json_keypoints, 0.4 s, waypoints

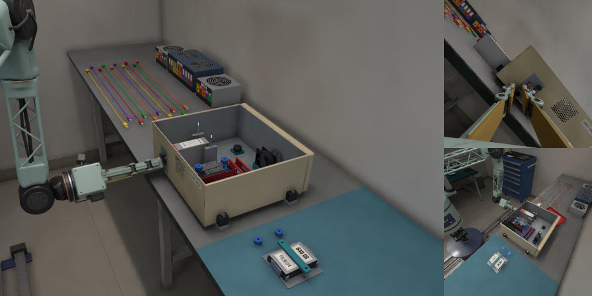R 607 532 841, 100 0 0, 0 -74 67, 20. Base. Camera 283 -414 1512, 44 73 -52, 87 -49 5
{"arm": {"points": [487.2, 531.5, 841.7, 607.1, 546.3, 827.9, 607.2, 516.8, 854.6]}, "base": [0.0, 0.0, 0.000]}

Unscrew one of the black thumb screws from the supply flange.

{"arm": {"points": [487.4, 525.3, 845.4, 607.4, 548.9, 842.5, 607.4, 501.7, 846.4]}}
